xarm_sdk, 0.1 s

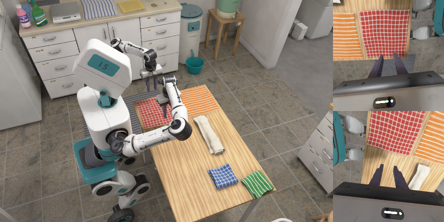R 384 -78 954, 0 0 -100, 100 -2 0, 37. L 386 165 955, 0 0 -100, -100 1 0, 37. Base. Camera -67 -938 2077, 30 59 -75, 89 -45 1
right.set_servo_cartesian([383.8, -77.6, 954.2, -180.0, 0.1, 88.9])
right.set_gripper_position(246)
left.set_servo_cartesian([386.3, 165.4, 954.5, -179.8, 0.2, -90.7])
left.set_gripper_position(246)
base.move(0.0, 0.0, 0.0)

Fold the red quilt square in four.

right.set_servo_cartesian([361.9, -56.9, 932.1, -180.0, 0.0, 87.9])
left.set_servo_cartesian([367.9, 171.4, 932.9, -179.8, 0.2, -92.3])
base.move(0.1, 0.0, 0.0)
